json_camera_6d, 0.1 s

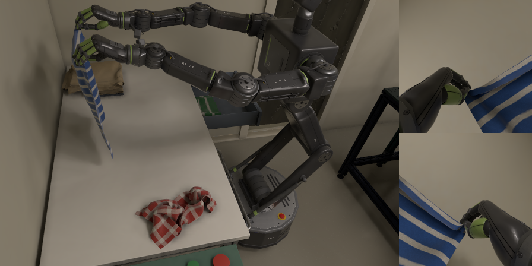R -429 -380 1119, -87 48 12, -40 -53 -75, 0, tips 15 57 117, 22 58 126, 5 59 126, -13 50 122, -28 52 109. L -359 -219 922, -87 49 12, 44 62 65, 0, tips 19 -56 118, 23 -61 127, 4 -51 124, -13 -48 122, -28 -51 109. Base. Camera 1759, 6 -75 -66
{"right": {"position": [-0.429, -0.380, 1.119], "rotation": [0.301, 0.695, -0.653, -0.398, -0.531, -0.748], "gripper": 0.000, "thumb": [0.015, 0.057, 0.117], "index": [0.022, 0.058, 0.126], "middle": [0.005, 0.059, 0.126], "ring": [-0.013, 0.050, 0.122], "little": [-0.028, 0.052, 0.109]}, "left": {"position": [-0.359, -0.219, 0.922], "rotation": [-0.241, -0.614, 0.751, 0.440, 0.621, 0.649], "gripper": 0.000, "thumb": [0.019, -0.056, 0.118], "index": [0.023, -0.061, 0.127], "middle": [0.004, -0.051, 0.124], "ring": [-0.013, -0.048, 0.122], "little": [-0.028, -0.051, 0.109]}, "base": [0.000, 0.000, 0.000]}

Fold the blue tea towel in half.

{"right": {"position": [-0.429, -0.380, 1.119], "rotation": [0.301, 0.695, -0.653, -0.398, -0.531, -0.748], "gripper": 0.000, "thumb": [0.021, 0.080, 0.101], "index": [0.019, 0.032, 0.113], "middle": [0.005, 0.043, 0.118], "ring": [-0.013, 0.050, 0.122], "little": [-0.028, 0.052, 0.109]}, "left": {"position": [-0.357, -0.218, 0.922], "rotation": [-0.241, -0.614, 0.751, 0.440, 0.621, 0.649], "gripper": 0.000, "thumb": [0.021, -0.080, 0.101], "index": [0.019, -0.030, 0.112], "middle": [0.005, -0.042, 0.119], "ring": [-0.013, -0.048, 0.122], "little": [-0.028, -0.051, 0.109]}, "base": [0.000, 0.000, 0.000]}
